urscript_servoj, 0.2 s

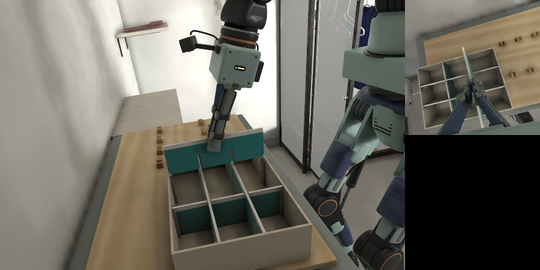R joints -25 32 -12 106 -3 26 27, 582 115 963, 32 -5 -95, -15 -99 0, 3. Torso joints 394. Base. Camera 709 569 1213, -20 -87 -44, -95 29 -13
servoj([-0.4304, 0.5523, -0.2033, 1.8436, -0.0601, 0.4541, 0.4728])
rq_move(250)
set_torso([0.394])
set_base([0.000, 0.000, 0.0000])

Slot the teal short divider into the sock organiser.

servoj([-0.4379, 0.5778, -0.2092, 1.8487, -0.0630, 0.4255, 0.4834])
rq_move(255)
